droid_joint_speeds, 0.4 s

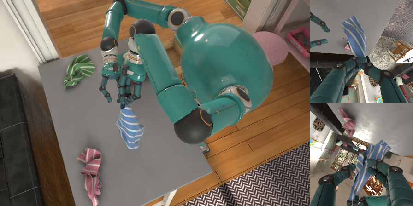R joints 88 73 -48 124 -74 26 40, 488 11 890, 18 94 -31, -88 1 -47, 26, tips 0 -22 145, 12 21 146, -12 21 146. L joints 161 58 -81 108 107 -115 8, 454 123 1040, 36 34 -87, -33 92 22, 0, tips 0 3 144, 12 4 143, -12 -6 148. Torso joints 276. Base. Camera 516 537 1740, -18 -46 -87, -94 33 2

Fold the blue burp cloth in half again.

[0.16, -0.19, -0.18, -0.06, -0.43, -0.06, 0.33, 0.79, 0.000, 0.000, 0.000, 0.000, 0.000, 0.000, 0.000, 0.000, 0.000, 0.13, -0.12, -0.28, -0.20, 0.15, -0.01, 0.36, 1.00, 0.000, 0.000, 0.000, 0.000, 0.000, 0.000, 0.000, 0.000, 0.000, 0.004, 0.000, 0.000, 0.000]
